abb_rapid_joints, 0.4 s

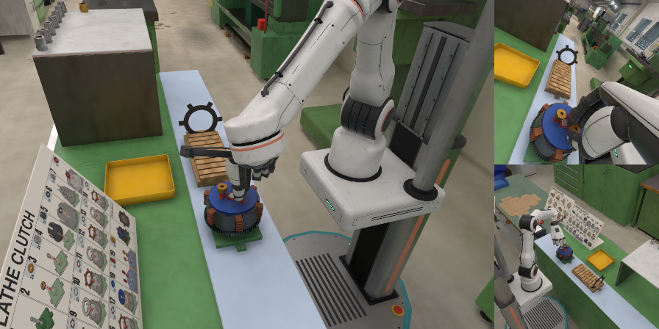R joints -33 15 107 -62 113 112, 455 119 976, -1 -8 -100, -33 -94 8, 13, tips 23 53 175, 33 85 177, 8 90 178, -14 57 88, -30 57 79. Torso joints 488. Base. Camera 642 705 1498, -26 -77 -59, -95 30 4
MoveAbsJ [-32.8,15.3,106.6,-61.6,112.8,112.5], vmax, fine, tool0;
g_MoveTo 12.6;
Set_thumb [23.2,53.4,174.5];
Set_index [33.2,85.0,176.6];
Set_middle [7.9,89.5,178.3];
Set_ring [-13.8,57.1,88.0];
Set_little [-29.9,56.7,79.3];
Set_torso [488.5];
Set_base [0.0,0.0,0.0];

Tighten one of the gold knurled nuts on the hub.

MoveAbsJ [-18.9,24.8,93.0,-46.1,130.3,135.0], vmax, fine, tool0;
g_MoveTo 0.0;
Set_thumb [23.4,76.8,164.6];
Set_index [30.8,71.6,171.6];
Set_middle [7.7,71.0,169.8];
Set_ring [-13.7,58.1,82.7];
Set_little [-29.9,58.0,75.3];
Set_base [-0.2,0.0,0.0];
